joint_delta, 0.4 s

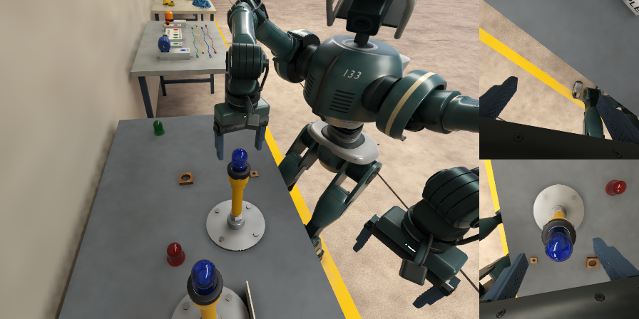R joints 123 -5 -116 61 -48 85 157, 492 55 309, 0 -1 -100, 98 -18 0, 90. L joints -26 116 23 100 112 -81 19, 415 424 244, 0 0 -100, 0 -100 0, 110. Torso joints 359. Base. Camera 770 424 684, -45 -60 -66, -82 57 4

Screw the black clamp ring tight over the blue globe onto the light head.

R556563512569517521435500 L501501501500501499501500 B500500500
